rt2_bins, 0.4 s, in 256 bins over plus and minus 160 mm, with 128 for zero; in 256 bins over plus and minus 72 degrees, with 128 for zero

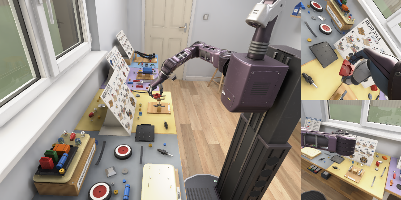R 414 -276 209, -8 -6 -100, 97 21 -9, 42, tips 12 10 105, 20 64 105, 6 66 106, -9 36 46, -18 35 42. Base. Camera 492 688 734, -4 -86 -50, -100 3 3

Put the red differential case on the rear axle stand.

0 128 128 128 128 128 128 169 128 128 128 128 128 128 128 128 128 128 128 128 128 128 128 92 102 123
